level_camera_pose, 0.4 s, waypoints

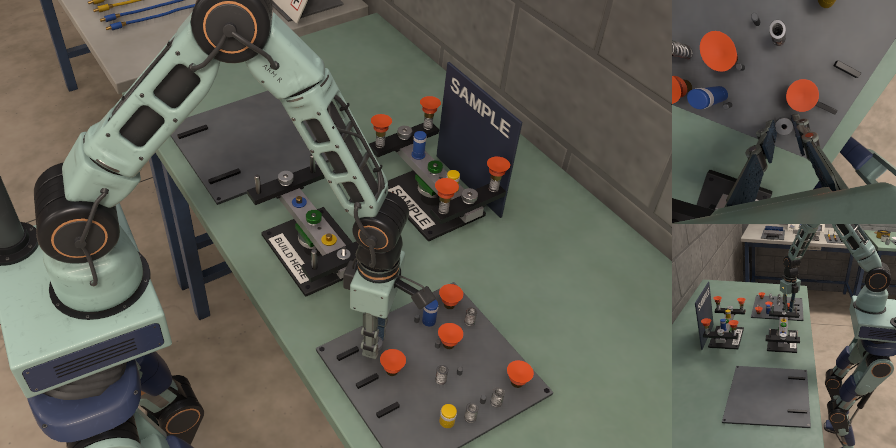R 60 1053 759, 0 100 0, -34 0 -94, 29. Base. Camera 1935, 0 72 70, 100 0 0
R515763440500600500466500406029 B500500500

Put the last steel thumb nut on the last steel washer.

R515760440500600500466500406026
